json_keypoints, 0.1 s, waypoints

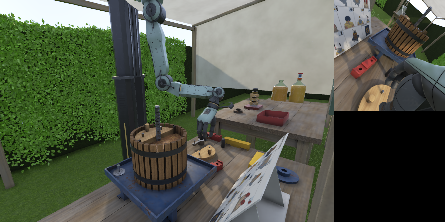R 407 -125 128, 0 0 -100, -57 -82 0, 46, tips 19 24 149, 31 89 150, 8 89 150, -13 49 80. Base. Camera 412 -1020 519, -25 93 -26, 97 25 -3
{"arm": {"points": [406.9, -124.6, 247.8, 425.5, -97.9, 127.7, 388.1, -152.3, 127.9], "thumb": [19.0, 23.7, 148.5], "index": [31.0, 88.7, 149.9], "middle": [8.1, 88.9, 149.6], "ring": [-13.4, 48.6, 79.5]}, "base": [0.0, 0.0, 0.000]}

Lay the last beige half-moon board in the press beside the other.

{"arm": {"points": [408.2, -126.6, 236.6, 426.8, -99.9, 116.5, 389.5, -154.1, 116.7], "thumb": [19.2, 24.1, 148.6], "index": [31.0, 88.1, 149.8], "middle": [8.1, 89.1, 149.6], "ring": [-13.4, 48.3, 79.1]}, "base": [-0.6, 0.0, 0.000]}
